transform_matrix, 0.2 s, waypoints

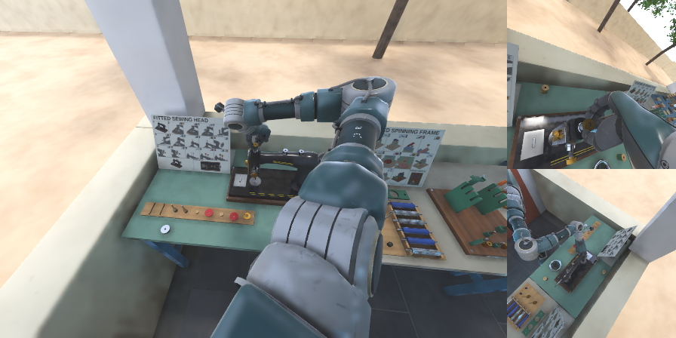R 382 -523 305, 1 1 -100, -15 -99 -1, 18, tips 15 30 124, 24 63 125, 6 63 124, -10 43 56, -22 42 51. Base. Head -57 50. Camera 93 -72 796, 35 -53 -77, -84 -55 0
matrix: 0.989 -0.146 0.007 0.382 -0.146 -0.989 0.006 -0.523 0.006 -0.007 -1.000 0.305; gripper: 0.018; thumb: 0.015 0.030 0.124; index: 0.024 0.063 0.125; middle: 0.006 0.063 0.124; ring: -0.010 0.043 0.056; little: -0.022 0.042 0.051
base: 0.000 0.000 0.000
head: -0.990 0.875

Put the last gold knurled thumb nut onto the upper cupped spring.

matrix: 0.903 -0.429 -0.009 0.383 -0.429 -0.903 -0.004 -0.523 -0.006 0.007 -1.000 0.306; gripper: 0.003; thumb: 0.018 0.042 0.121; index: 0.023 0.057 0.123; middle: 0.006 0.057 0.122; ring: -0.010 0.042 0.056; little: -0.021 0.041 0.052
